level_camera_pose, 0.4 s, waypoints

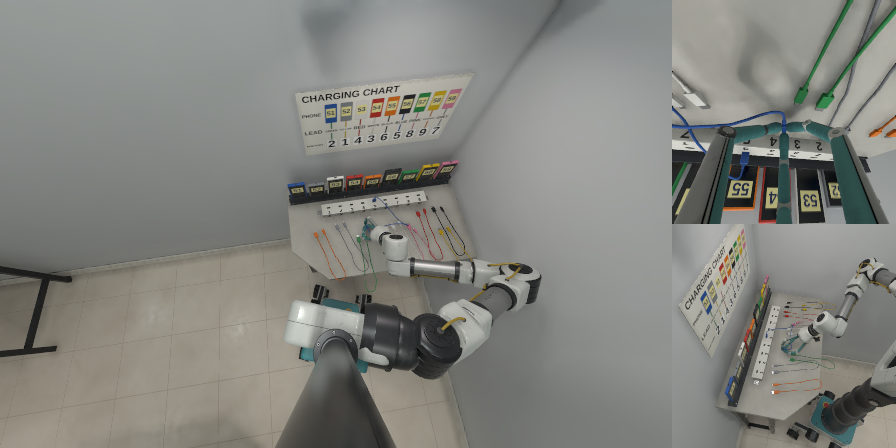R 135 1067 406, -24 79 57, -95 -30 3, 6, tips 0 -9 199, 8 5 200, -9 5 199. Base. Camera 1098, 0 93 36, 100 0 0
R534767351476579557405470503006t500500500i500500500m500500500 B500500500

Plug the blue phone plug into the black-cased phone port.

R534765352476579557405470503000t500504499i494496498m506497498
